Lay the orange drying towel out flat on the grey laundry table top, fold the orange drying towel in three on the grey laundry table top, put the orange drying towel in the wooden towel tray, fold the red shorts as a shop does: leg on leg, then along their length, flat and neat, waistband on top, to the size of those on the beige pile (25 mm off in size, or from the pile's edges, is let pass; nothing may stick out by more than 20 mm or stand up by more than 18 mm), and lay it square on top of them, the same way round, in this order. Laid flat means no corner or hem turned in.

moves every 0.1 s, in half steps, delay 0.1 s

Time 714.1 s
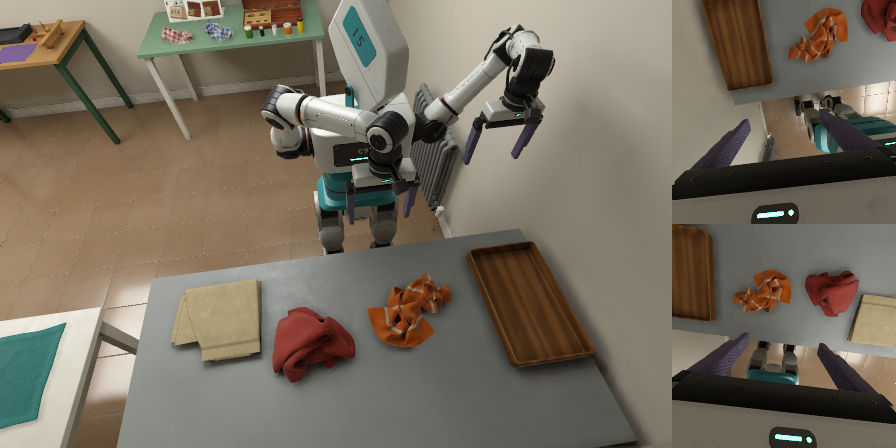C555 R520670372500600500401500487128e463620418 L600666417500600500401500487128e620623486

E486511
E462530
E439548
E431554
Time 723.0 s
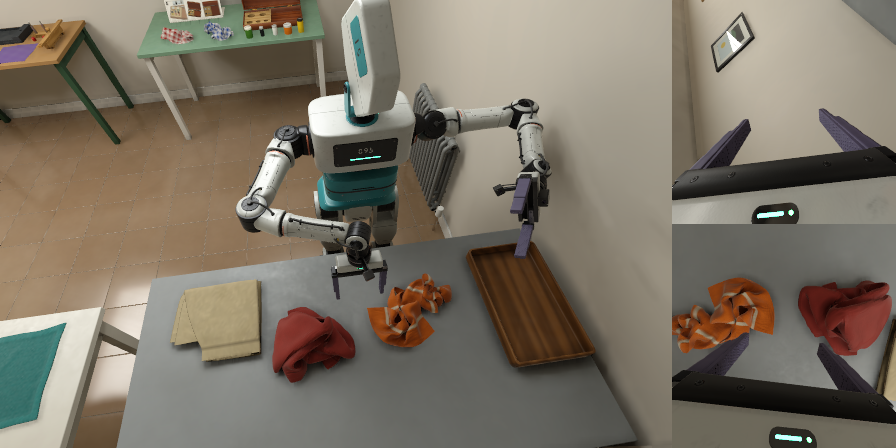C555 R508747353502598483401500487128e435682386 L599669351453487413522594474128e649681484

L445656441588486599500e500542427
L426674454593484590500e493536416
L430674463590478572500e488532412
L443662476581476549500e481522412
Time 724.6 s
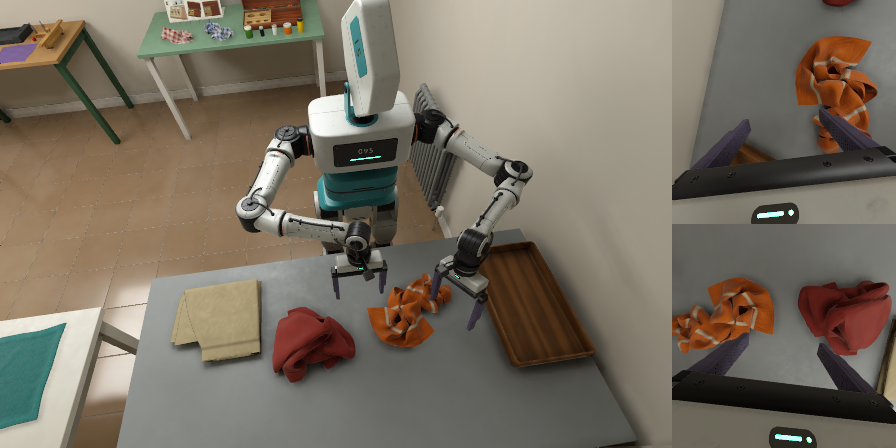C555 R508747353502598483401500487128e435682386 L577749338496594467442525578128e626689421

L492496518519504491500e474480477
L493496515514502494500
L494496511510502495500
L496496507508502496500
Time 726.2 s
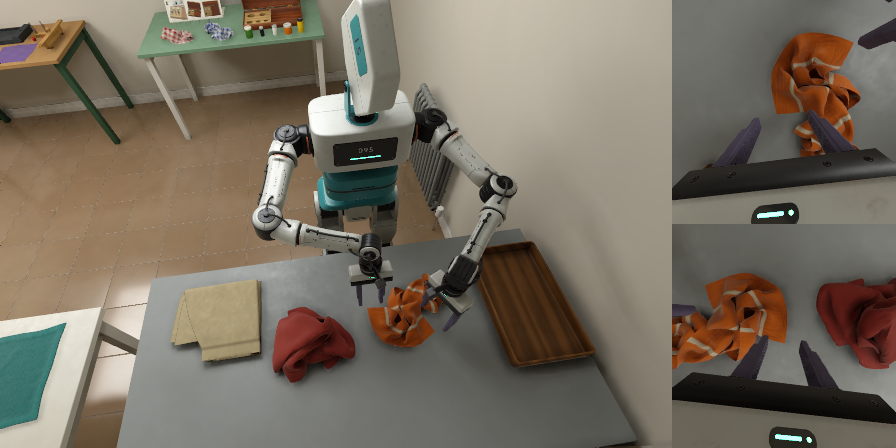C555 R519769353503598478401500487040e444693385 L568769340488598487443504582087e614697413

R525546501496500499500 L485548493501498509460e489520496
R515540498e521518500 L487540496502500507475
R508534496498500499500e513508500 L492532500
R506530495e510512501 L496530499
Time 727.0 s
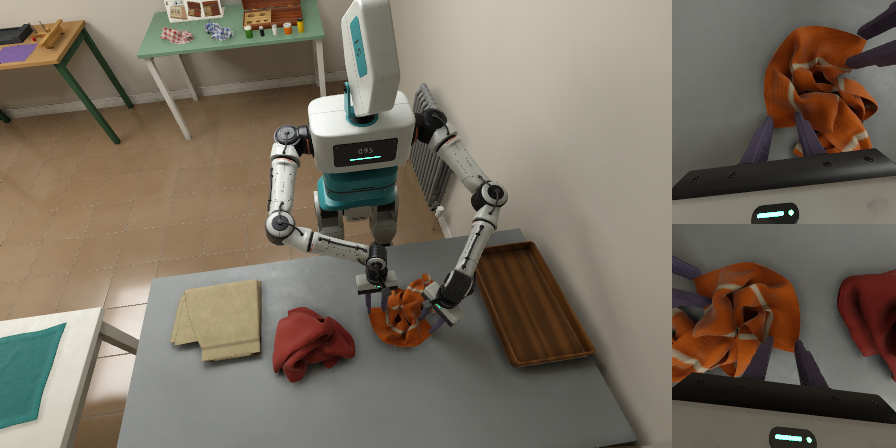C555 R524783353503597476401500487040e450700385 L565783339483598488442499582040e611704412

hold
hold
hold
R500504500 L500504500
R500508500 L500508500
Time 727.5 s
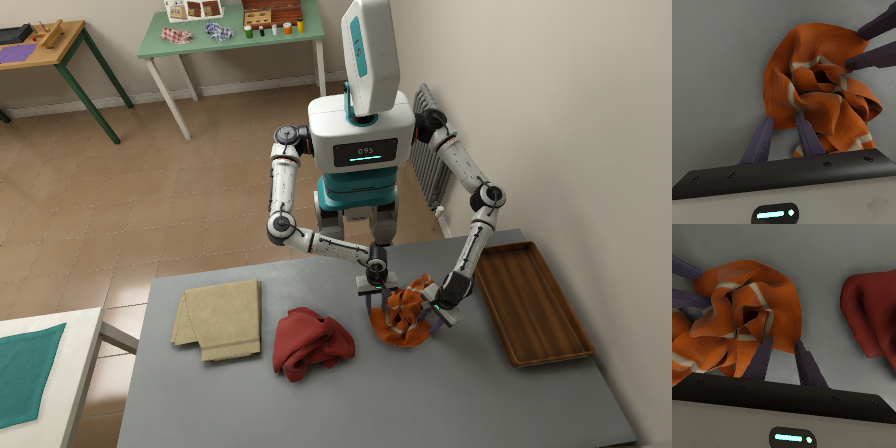C555 R524785352503597476401500487040e451701386 L565785339483598488442500582040e610705412

R500510500 L499510502
R500510500 L499508502
hold
L500504500
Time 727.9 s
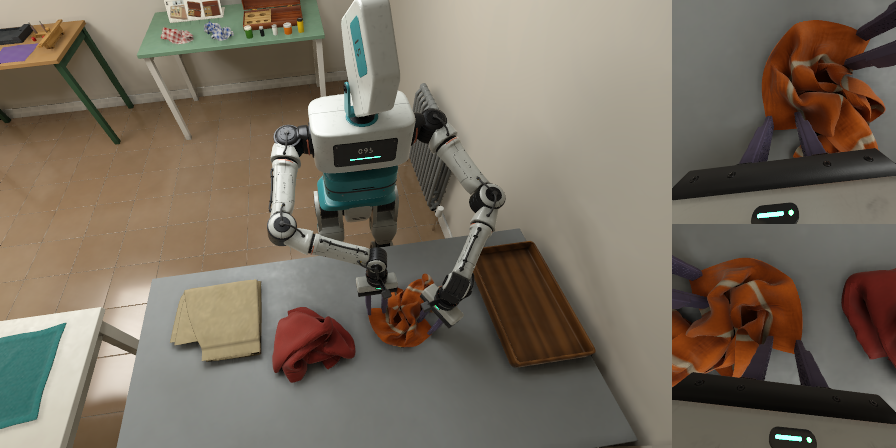C555 R524786352503597476401500487040e451702386 L565786339483598488442500582040e610705412

hold
hold
R500504500500500500492 L500504500500500500492
hold
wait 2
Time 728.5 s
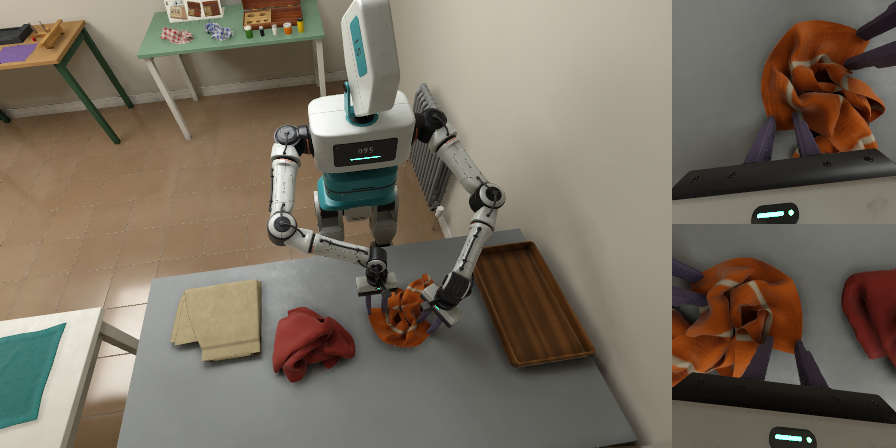C555 R524786352503597475401500487040e451702386 L565786339483598488442500582032e610706412

hold
hold
R500504500502500501495 L500504500500500500495
hold
hold
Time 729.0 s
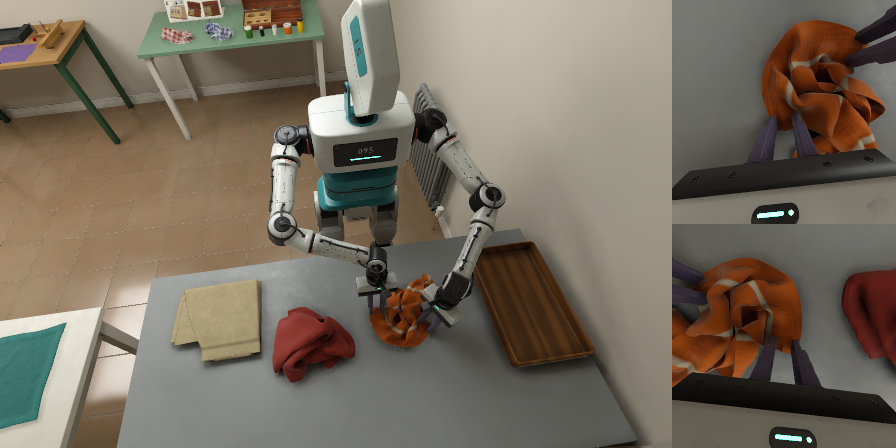C555 R524786352503597476401500487028e451702386 L565786339483598488442500582027e610706412

hold
R500504500500500500494 L500504500500500500494
hold
hold
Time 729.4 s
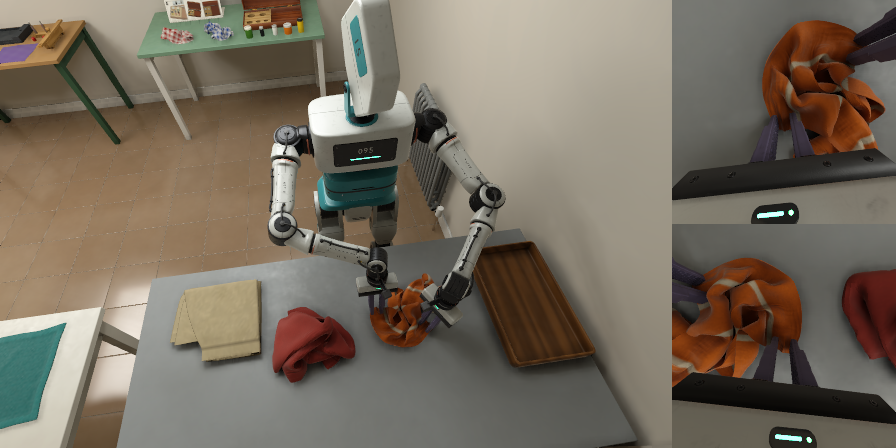C555 R524786352503597476401500487022e451702386 L565786339483598488442500582022e610706412

hold
R498504499500500500494 L501504498500500500494
hold
hold
hold
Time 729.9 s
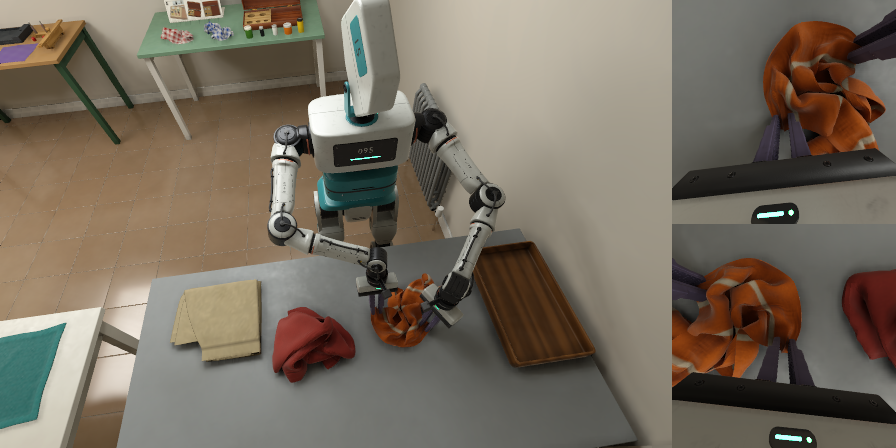C555 R524786352503597476401500487016e451702386 L565786339483598488442500582016e610706412

R500504500500500500494 L500504500500500500494
hold
hold
hold
R498504499502500501497 L500504500500500500497
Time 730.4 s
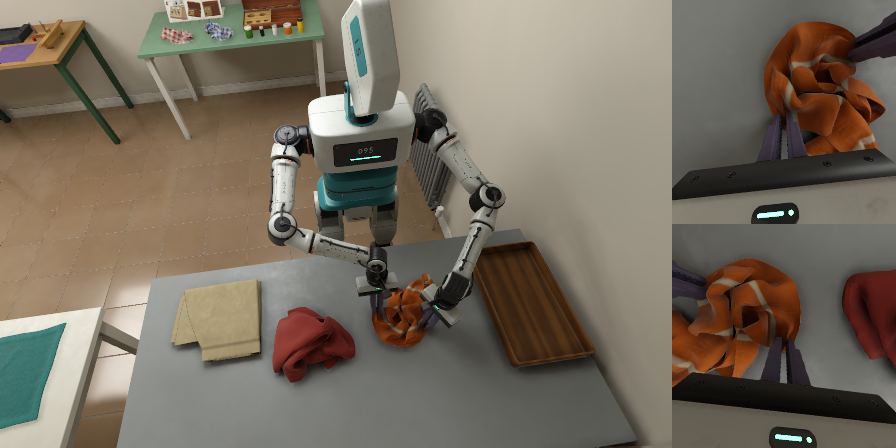C555 R524786352503597475401500487010e451702386 L565786339483598488442500582009e610706412

hold
R498504499500500500504 L502504501501500498504
hold
R498504499500500500495 L500504500500500500495
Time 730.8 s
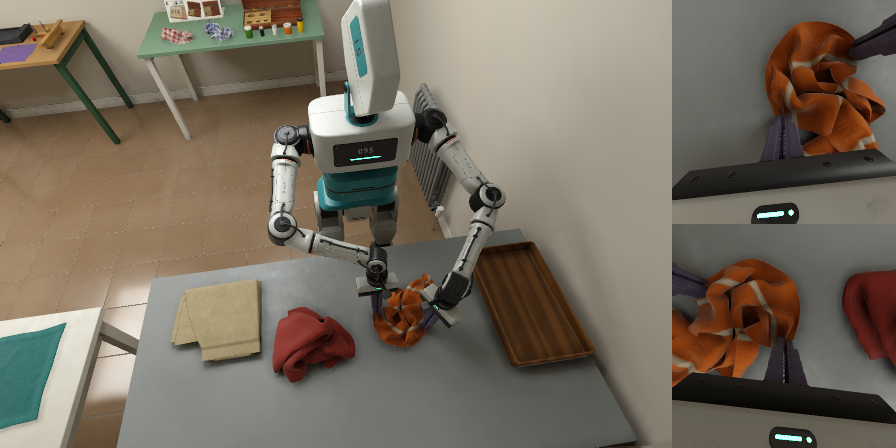C555 R524786353503597476401500487004e451702386 L565786339483598488442500582004e610705412

hold
hold
hold
hold
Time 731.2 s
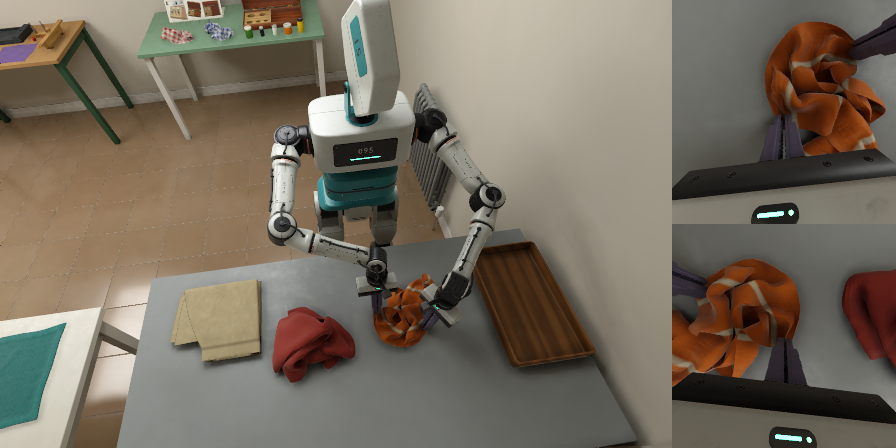C555 R524786352503597476401500487003e451702386 L565786339483598487442500582003e610706412

hold
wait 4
R498486499501490503500 L507484504502502492500
R496468499502478507500 L512466508502506486500
R495456496502474507500 L515456507503508482500
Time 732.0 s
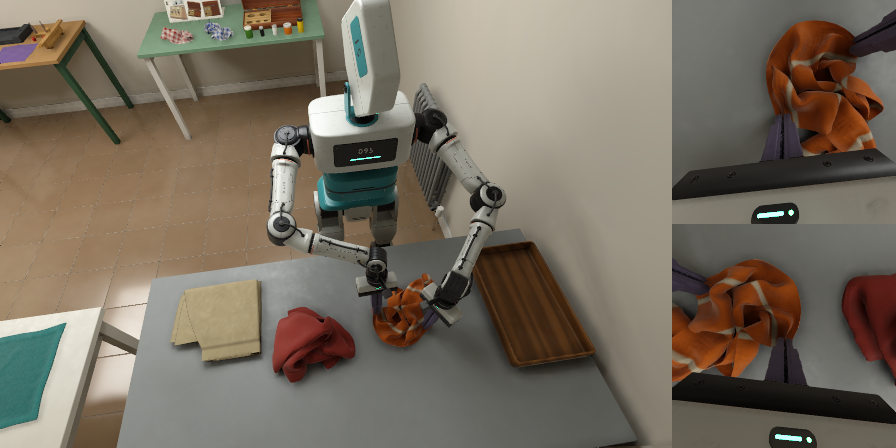C555 R524784352503597476402499481003e451701386 L565784339486598488443502582003e610705412

R495454496502474507500 L514456509503508482500
R495456496504472508500 L513454506503510484500
R497454497502472507500e497464495 L514454509501510484500e502464494
R498444499498472508500 L517444514495510488500e518460502
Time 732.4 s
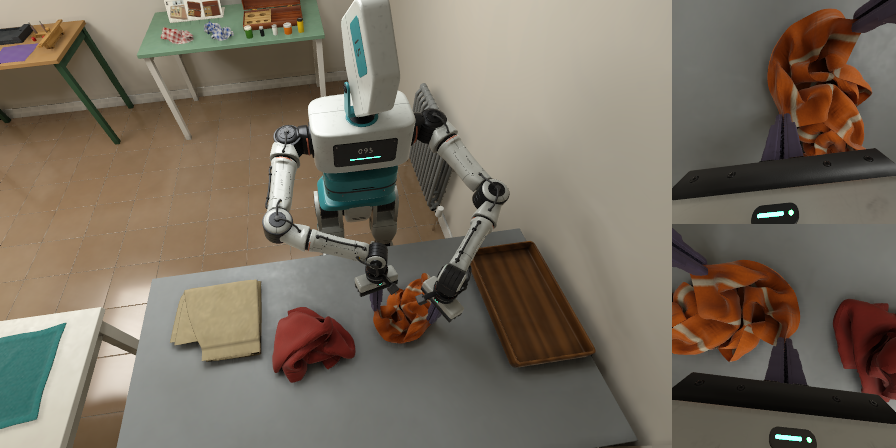C555 R523774352503598479408494461003e449695385 L569774341498600491450507586003e610699410

R499434502493470510500 L521434521492512493500
R501430503491468510500 L526430525489514494500
R503430503493468510500 L524430522489514494500
R502430501493468510500 L523430522489514494500
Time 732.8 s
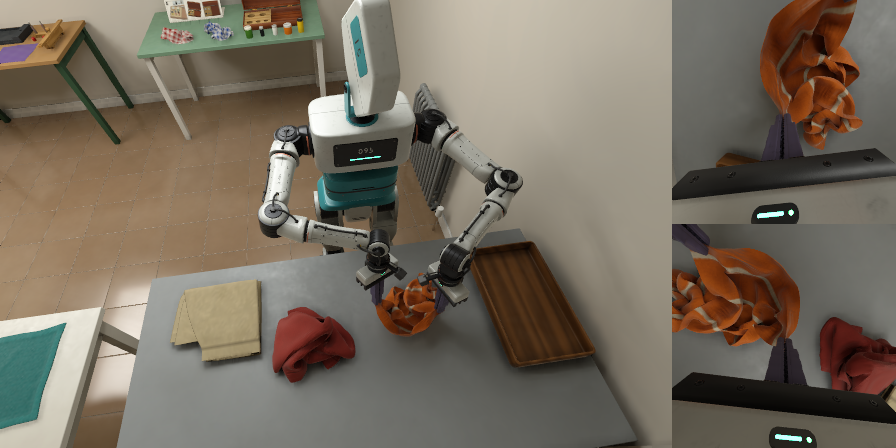C555 R523758352502596474422485439003e448684384 L574758346504598482460518590003e620689416

R502428501491468510500 L522430524489514494500
R501428503491468510500e497452503 L523428522489514494500
R501430503491468510500 L523428522489514494500
R500430500491468510500 L523430522489514494500
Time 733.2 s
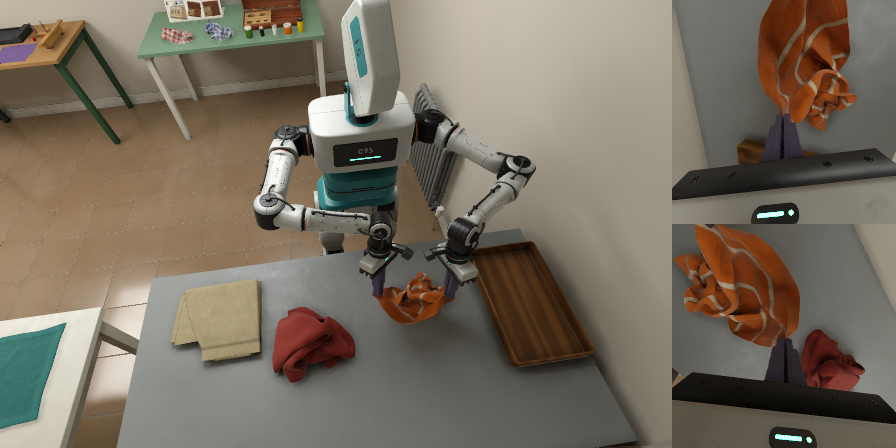C555 R523744352502595468438476425003e448677384 L578744350505596474469527591003e626684421

R501430503491468510500 L524432524489514494500e529470534
R502428501491468510500 L523430522489514494500e530466539
R501428503490468512500 L523428522487514494500e526472537
R501430503491468510500 L524430522489514494500
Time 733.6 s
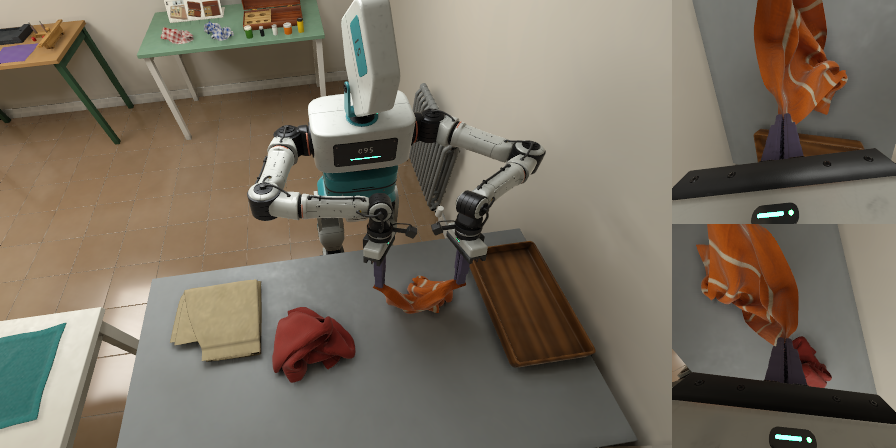C555 R523728353504592462460466415003e446668385 L583728355506593464480536591003e633677429

R501430503491470510500 L523428522489512494500
R501426504489478509500 L514426517487508496500
R500422506487488507500e502454515 L508424515486502498500
R501422509486492506500e503454516 L505422512488500498500
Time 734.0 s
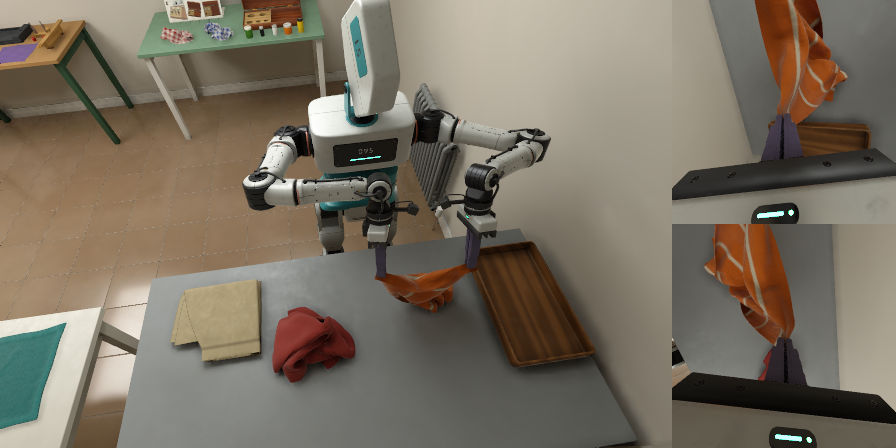C555 R523712354505589455480457412003e445660388 L587712359506589455488546588003e638673437

R501422509484492505500e503456518 L503420511486500498500
R500422506484490505500e500458519 L503422511486500498500
R500420508486490506500 L505422512486500498500
R501420509486492506500 L505420512486500498500
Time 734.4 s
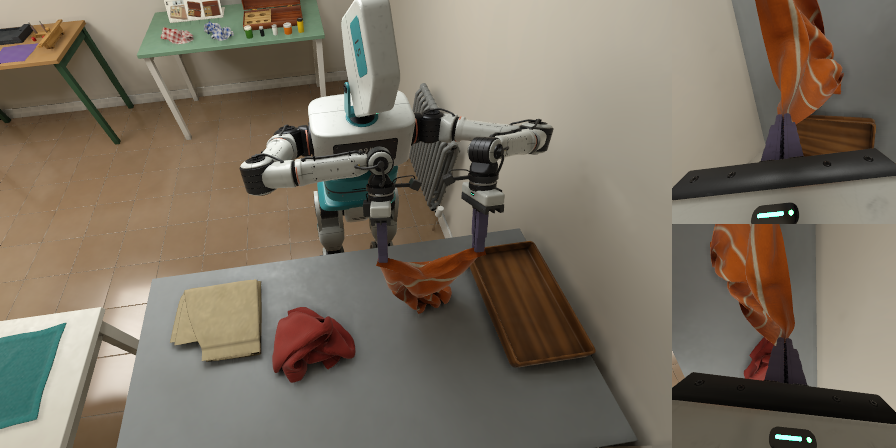C555 R523692356506583445489445417003e446648393 L588692363507583445489556582003e639667441

R500422508486492504500 L505420512486500498500
R500422508486492504500 L505422512486500498500
R500420508484492505500 L503422511486500498500
R501420509484490505500e500462525 L503422511486500498500e496470511
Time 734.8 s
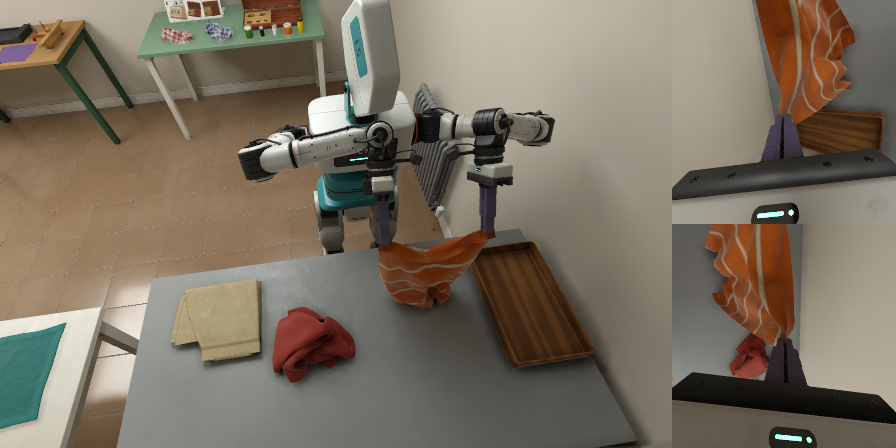C555 R523677357506578437495438422003e446642396 L589677365508577437490563577003e638663442

R501422509484490505500e498462527 L505420512485500500500
R500422508484490505500e500466525 L505420510485500500500
R500420508484490505500e500470525 L503422509486500498500
R500420506486492504500e502472526 L505422512484500497500
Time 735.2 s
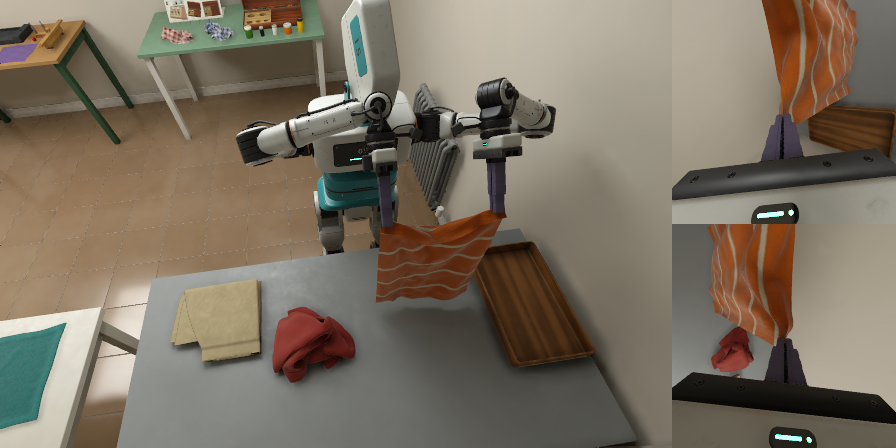C555 R524657360509569428505428431003e446633403 L590657368509569429491572569003e637656445

R500426506486492504500e503474524 L505426512486500498500
R500454506 L502454507492500500500
R499486502496498501500
L501500498498498499500
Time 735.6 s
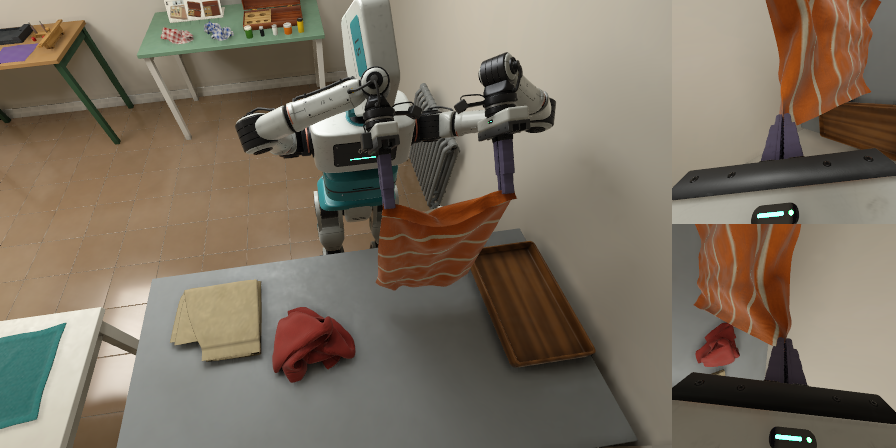C555 R524647361510565424508424436003e446629406 L590647370509564424492576564003e636652445

hold
R500500500
L500500500
hold
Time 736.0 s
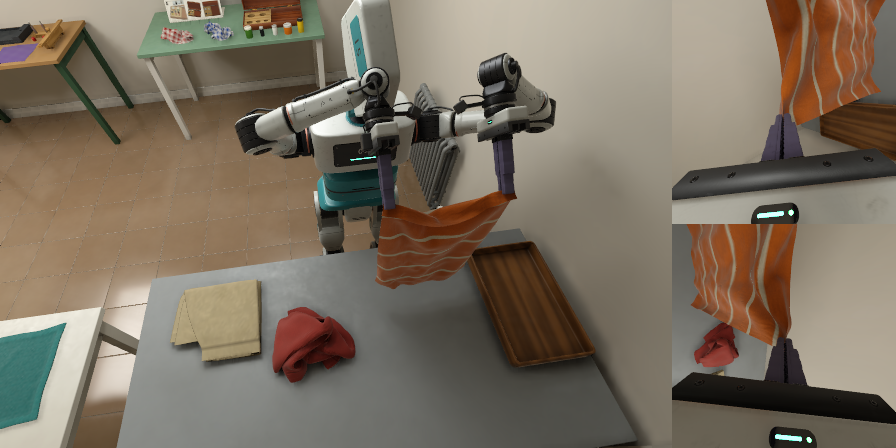C555 R524647361510564424508423436003e446629406 L591647370510564424491577563003e636652445

hold
hold
hold
hold
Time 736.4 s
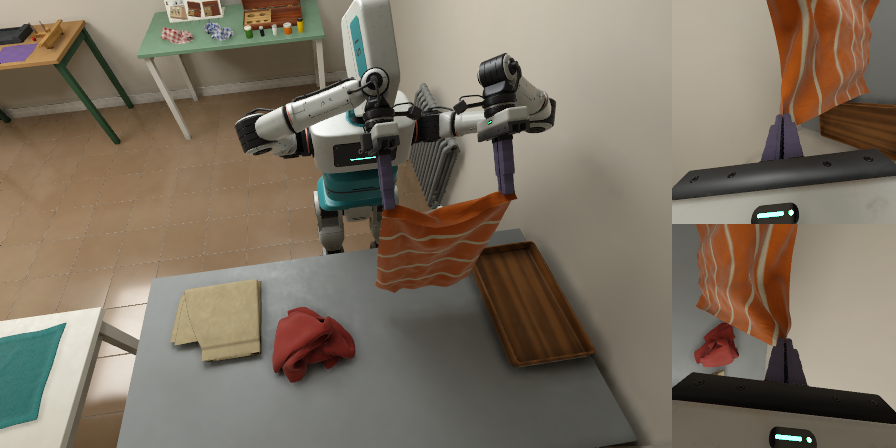C555 R524647361510564424508423436003e446629406 L591647369510564424491577563003e636652445

hold
hold
hold
hold
